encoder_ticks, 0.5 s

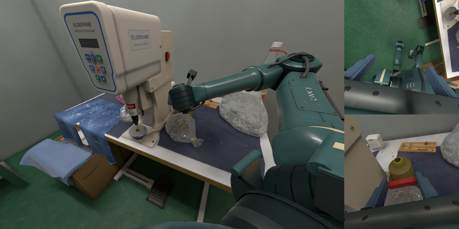R joints 121 59 -118 133 -135 103 111, 461 -339 946, 64 -59 -49, -68 -73 0, 59. L joints 167 24 -122 76 -26 115 -134, 316 156 1237, 0 0 -100, 0 -100 0, 110. Torso joints 245. Base. Head -32 35. Camera 104 -47 1190, 69 -43 -57, -53 -85 0
3423,2719,706,3564,508,3223,3313,59,3947,2319,656,2907,1748,3360,522,110,245,0,0,2048,1684,2447

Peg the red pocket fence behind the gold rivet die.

3448,2431,701,3612,674,3260,3571,49,3947,2321,656,2910,1748,3357,522,110,246,0,0,2048,1684,2447
